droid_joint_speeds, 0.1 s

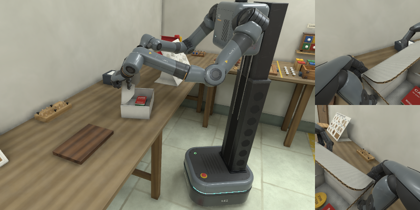R joints 26 28 -33 101 27 -61 49, 630 -65 966, 2 38 -93, 100 6 5, 41, tips 16 18 124, 26 75 125, 6 75 125, -15 76 121. L joints 34 23 -11 79 58 -71 -2, 669 138 964, -16 -43 -89, -90 44 -5, 41, tips 16 -18 124, 26 -75 125, 6 -75 124, -13 -40 67. Torso joints 737. Base. Camera 604 1160 1395, -10 -88 -47, -99 10 2

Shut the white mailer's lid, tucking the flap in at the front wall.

[-0.58, -0.07, -0.12, 0.26, -0.69, 0.68, 0.06, 0.58, 0.000, 0.000, 0.000, 0.000, 0.000, 0.000, 0.000, 0.000, 0.000, 0.000, 0.000, 0.000, -0.71, -0.03, 0.04, 0.74, -0.14, 0.41, -0.23, 0.58, 0.000, 0.000, 0.000, 0.000, 0.000, 0.000, 0.000, 0.000, 0.000, 0.000, 0.000, 0.000, 0.000, 0.000, 0.000, 0.00]
